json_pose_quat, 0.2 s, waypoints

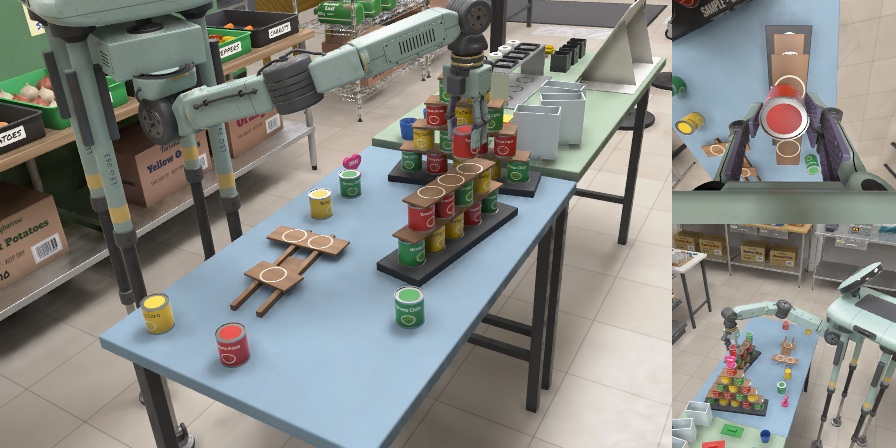R 634 482 226, -1 0 -100, 97 24 -1, 52. Base. Camera 1637 -418 769, -76 43 -48, 53 84 -8
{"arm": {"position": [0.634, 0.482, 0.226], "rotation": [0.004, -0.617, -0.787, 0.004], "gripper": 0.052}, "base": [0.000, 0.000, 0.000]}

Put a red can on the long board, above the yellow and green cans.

{"arm": {"position": [0.639, 0.489, 0.213], "rotation": [0.002, -0.615, -0.788, 0.000], "gripper": 0.043}}
